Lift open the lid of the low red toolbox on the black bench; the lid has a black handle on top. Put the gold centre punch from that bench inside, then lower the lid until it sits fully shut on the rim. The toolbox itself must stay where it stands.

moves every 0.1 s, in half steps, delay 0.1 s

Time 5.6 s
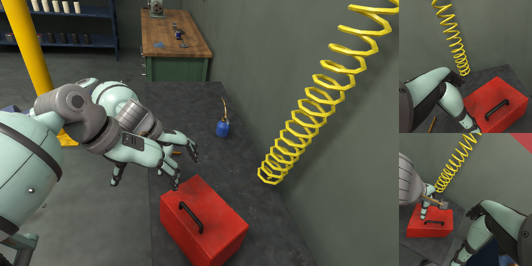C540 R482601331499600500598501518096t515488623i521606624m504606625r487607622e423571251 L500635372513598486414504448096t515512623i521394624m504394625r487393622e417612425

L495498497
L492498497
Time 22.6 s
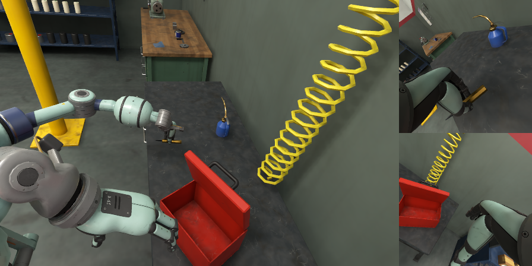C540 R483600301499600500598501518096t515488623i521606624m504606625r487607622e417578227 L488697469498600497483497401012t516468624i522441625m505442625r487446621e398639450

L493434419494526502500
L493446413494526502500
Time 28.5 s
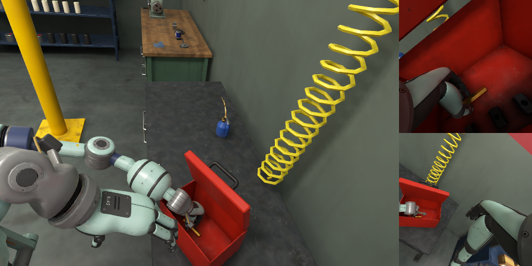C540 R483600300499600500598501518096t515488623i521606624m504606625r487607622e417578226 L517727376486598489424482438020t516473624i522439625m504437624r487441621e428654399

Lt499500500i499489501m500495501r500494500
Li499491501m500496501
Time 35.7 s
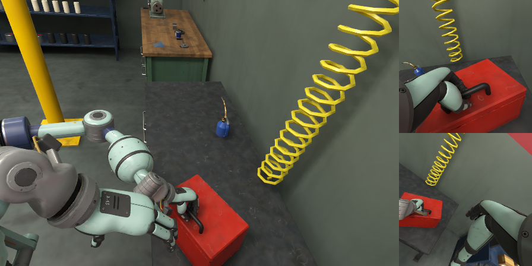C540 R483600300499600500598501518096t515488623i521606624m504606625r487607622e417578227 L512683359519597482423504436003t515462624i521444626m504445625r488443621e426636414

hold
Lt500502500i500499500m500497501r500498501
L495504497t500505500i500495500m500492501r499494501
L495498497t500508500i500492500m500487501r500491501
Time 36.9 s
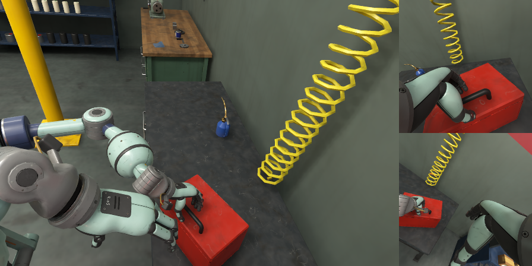C540 R483600300499600500598501518096t515488623i521606624m504606625r487607622e417578227 L512675359519596482423503436052t515487625i521420626m504419626r488419622e426632414

L484418490
L481404485
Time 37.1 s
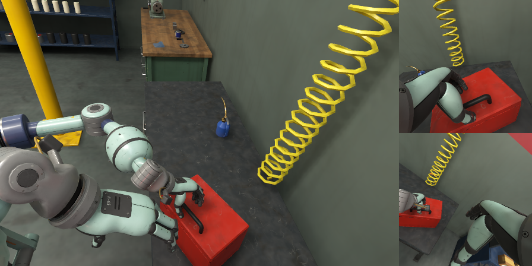C540 R483601300499600500598501518096t515488623i521606624m504606625r487607622e417579227 L511668358519597482423503436055t515488625i521418626m504418626r488417622e426628414

L477418483
L477430486
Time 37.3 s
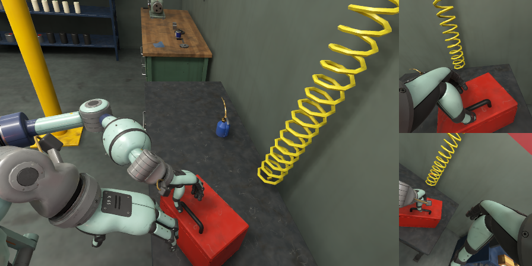C540 R483600301499600500598501518096t515488623i521606624m504606625r487607622e417578227 L510658357519596482423503436055t515488625i521418626m504418626r488417622e426623413

L484458490
L493484495
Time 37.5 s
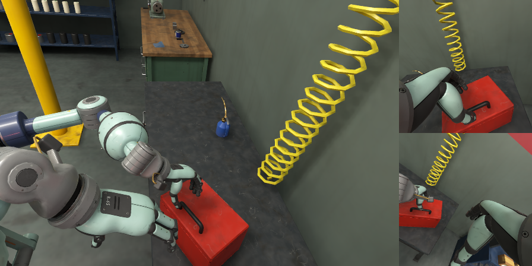C540 R483600300499600500598501518096t515488623i521606624m504606625r487607622e417578227 L508650355519597482423504436055t515488625i521418626m504418626r488417622e425619412

hold
hold
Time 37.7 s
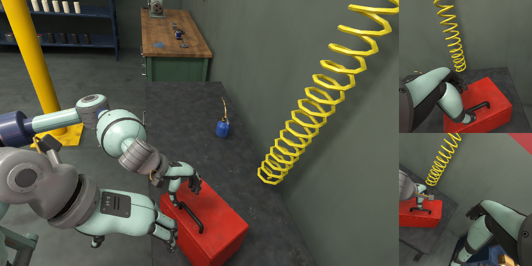C540 R483600300499600500598501518096t515488623i521606624m504606625r487607622e417578227 L507648355519597482423504436055t515488625i521418626m504418626r488417622e425618411

hold
hold
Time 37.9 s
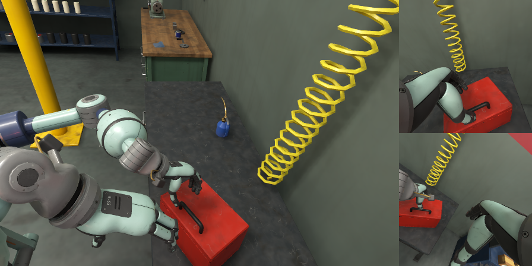C540 R483601300499600500598501518096t515488623i521606624m504606625r487607622e417578227 L508648355519597482423503436055t515488625i521418626m504418626r488417622e425618411

hold
hold
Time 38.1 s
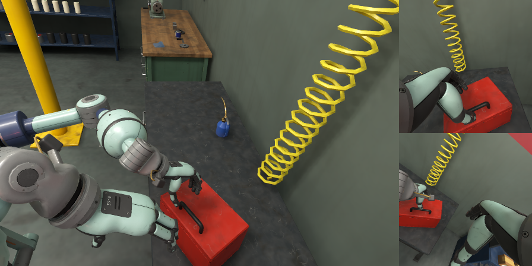C540 R483600300499600500598501518096t515488623i521606624m504606625r487607622e417578227 L507648355519597482423503436055t515488625i521418626m504418626r488417622e425618411

hold
hold
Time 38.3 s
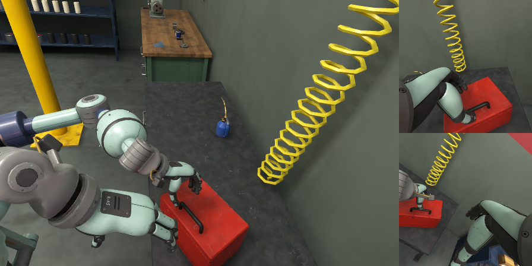C540 R483600300499600500598501518096t515488623i521606624m504606625r487607622e417578227 L507648355519597482423503436055t515488625i521418626m504418626r488417622e425618411

hold
hold
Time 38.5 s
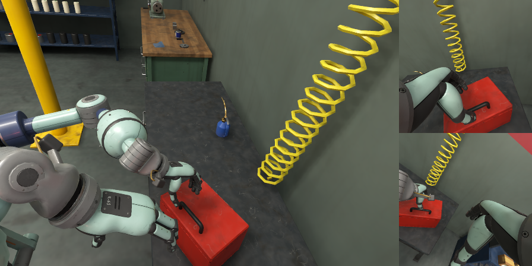C540 R483600300499600500598501518096t515488623i521606624m504606625r487607622e417578227 L508648355519597482423503436055t515488625i521418626m504418626r488417622e425618411

hold
hold
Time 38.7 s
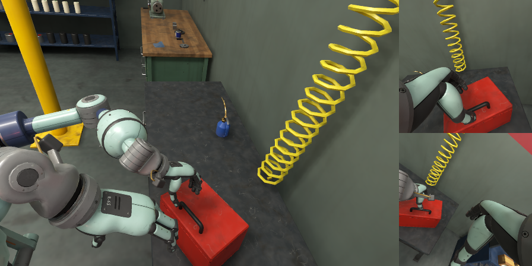C540 R483600300499600500598501518096t515488623i521606624m504606625r487607622e417578227 L508648355519597482423503436055t515488625i521418626m504418626r488417622e425618411

hold
hold
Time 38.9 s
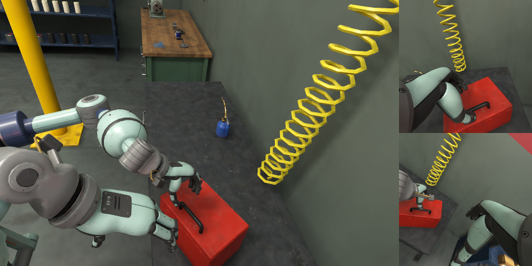C540 R483600300499600500598501518096t515488623i521606624m504606625r487607622e417578227 L507648355519597482423503436055t515488625i521418626m504418626r488417622e425618411

done
